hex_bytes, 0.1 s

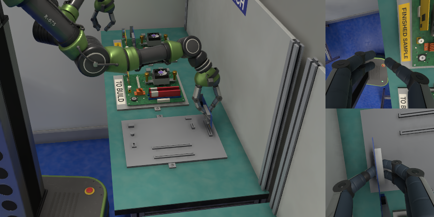R 175 834 1168, 2 94 -34, -99 -2 -13, 6, tips 0 -12 144, 12 11 146, -12 11 146. L -264 775 1724, -16 98 11, 98 17 -9, 17, tips 0 18 145, 12 -16 147, -12 -16 146. Base. Camera 920, 1 58 81, 100 -2 0

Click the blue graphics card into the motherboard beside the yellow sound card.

76589E7497E47FF7F3FFF800800800800800800800800800800800800800800800DE3800800800800800800800800800800800800
